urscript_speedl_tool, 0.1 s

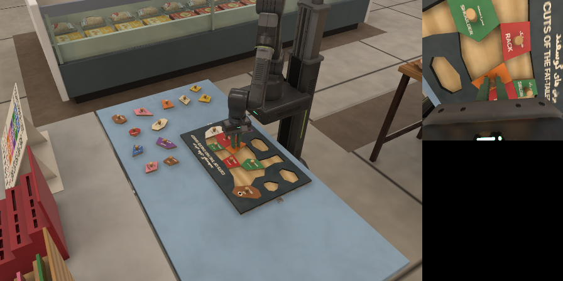R 93 913 1077, -1 100 0, -95 -1 -33, 13. Base. Camera 945, -1 64 77, 100 1 0

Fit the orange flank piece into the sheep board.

speedl(in_tool([-0.004, -0.001, 0.003, 0.00, 0.00, 0.00]), a=5)
rq_move(189)
set_base([0.000, 0.000, 0.00])
